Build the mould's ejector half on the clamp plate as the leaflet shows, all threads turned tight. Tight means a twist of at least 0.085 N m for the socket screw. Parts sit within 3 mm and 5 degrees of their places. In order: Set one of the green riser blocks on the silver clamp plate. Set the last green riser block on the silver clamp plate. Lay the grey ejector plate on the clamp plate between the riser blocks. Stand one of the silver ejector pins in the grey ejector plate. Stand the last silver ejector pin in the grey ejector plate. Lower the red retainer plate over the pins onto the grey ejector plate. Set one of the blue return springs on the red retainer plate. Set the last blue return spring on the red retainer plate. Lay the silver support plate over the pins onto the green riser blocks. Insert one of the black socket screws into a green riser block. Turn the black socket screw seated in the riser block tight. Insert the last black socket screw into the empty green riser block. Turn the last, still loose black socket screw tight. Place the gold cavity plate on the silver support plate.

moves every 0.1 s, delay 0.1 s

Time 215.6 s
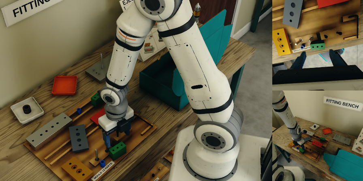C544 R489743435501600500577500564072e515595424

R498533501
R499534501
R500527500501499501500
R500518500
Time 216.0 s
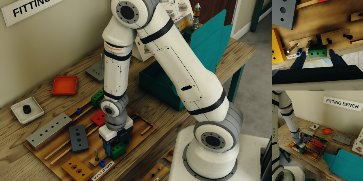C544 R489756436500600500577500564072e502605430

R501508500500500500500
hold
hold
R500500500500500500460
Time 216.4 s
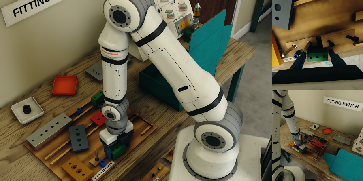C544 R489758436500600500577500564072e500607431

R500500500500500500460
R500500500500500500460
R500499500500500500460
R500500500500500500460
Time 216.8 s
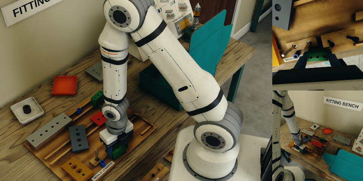C544 R489759436500600500577500564058e500607431

R500500500500500500490
R500500500500500500490
R500500500500500500490
hold
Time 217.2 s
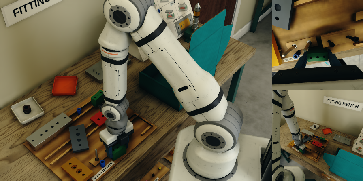C544 R489759436500600500577500564058e500607431

hold
hold
hold
R500490499500502500500
R500478499500504500500
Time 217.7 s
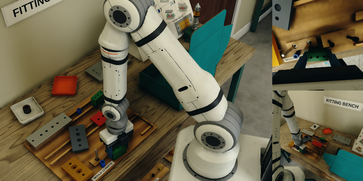C544 R489758436500600500577500564058e501606430

R501463500500508501500
R501452501500513501500
R499448505500515500500
R497451513500515500500
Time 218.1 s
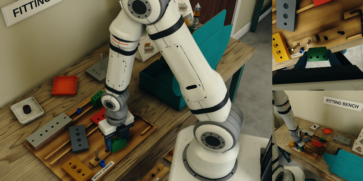C544 R489742436500600500586500552058e520593423

R492465528500515500500
R489480542500516500500
R486491550500516500500
R486496551500515500500
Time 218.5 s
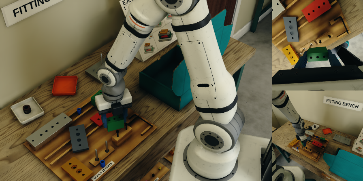C544 R486729447500600500594500533058e527590424

R487498551500515500500
R487498551500515500500
R486498552501515500500
R486498551501515500500
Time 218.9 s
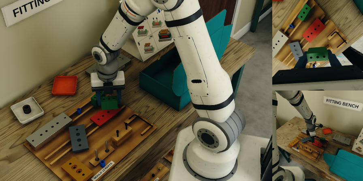C544 R479728472500600499600500507058e522596438

R487498551501516500500
R487498551500516500500
R487498551500515500500
R487498551501515501500
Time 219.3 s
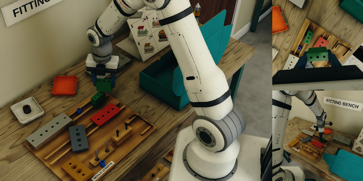C544 R474728492500600499599499486058e519601446

R487498550501515501500
R487497550500515500500
R486497550500515500500
R486497550501515500500
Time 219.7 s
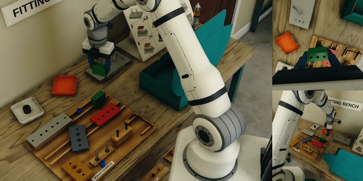C544 R468728514500600499593499464058e515611458

R487498550501515500500
R487500549501515501500
R489512543500515501500
R491526533500514501500
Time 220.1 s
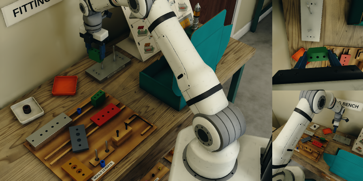C544 R461728538500600500581500441058e510629473

R495536519501509500500
R498539506
R500530499
R500519498
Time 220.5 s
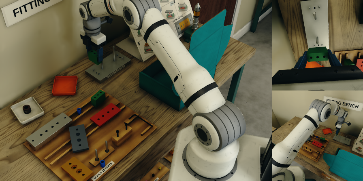C544 R459745545500600500574500433058e507641479

R500508499
hold
hold
hold
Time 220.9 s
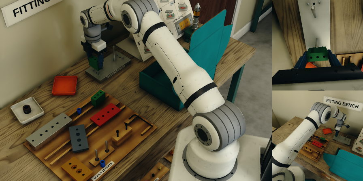C544 R459748545500600500574500433058e507643479

hold
hold
R501497500
hold
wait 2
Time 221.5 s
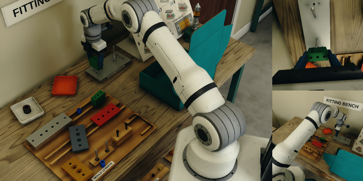C544 R459748545500600500574500433058e507643479

R500499500
R500501499
R501502499
R501503499
R501503499
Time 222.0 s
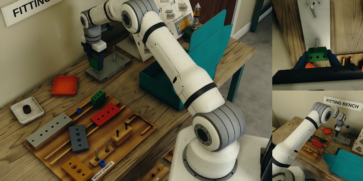C544 R459750545500600500574500433058e507643479

R500503499
R500503499
R500503499
R501503499
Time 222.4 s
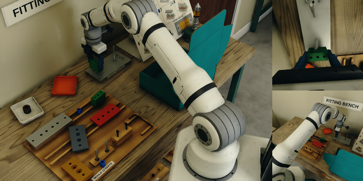C544 R459752544500600500574500433058e506644480

R501502500
R501503500499500501500
R500503500
R500503500
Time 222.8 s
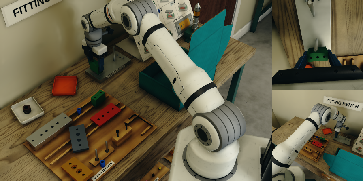C544 R459754544499600499574500433058e506646481

R500503500
R500503499
R501503500
R501504500
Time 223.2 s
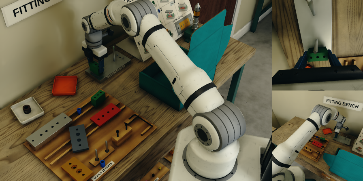C544 R459756544499600499574500433058e506647481

R501504500
R501502500
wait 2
R500498500
hold
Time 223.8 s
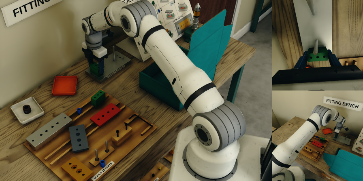C544 R459757544500600499574500433058e506648481

hold
hold
R500500500500500500511
hold
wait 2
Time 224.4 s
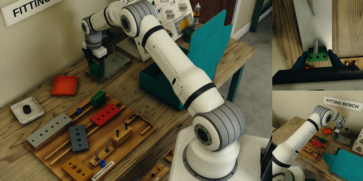C544 R459757544500600499574500433069e506648481

R501496500
R501488500
R501477499
R500462499
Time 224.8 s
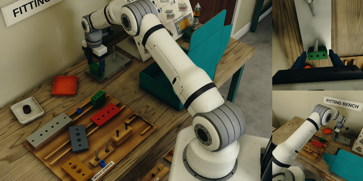C544 R459752544500600499574500433069e506644480

R500456499501497500503
R501463496501491500500
R502475492500486500500
R501484488500483500500
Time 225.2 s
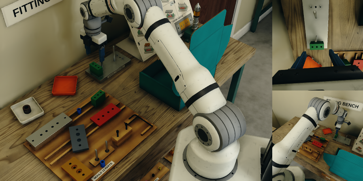C544 R460736543499600500582501442072e509634476

R502490484500482499500
R503494482500481499500
R503496482500481500500
R502498481500482500500
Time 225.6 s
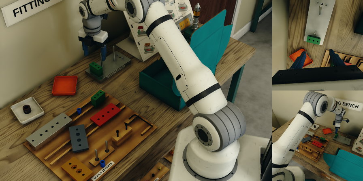C544 R461733535500600500595500468072e510627471

R502499480500482500500
R502500480500481500500
R503501481500481500500
R503501481500482500500
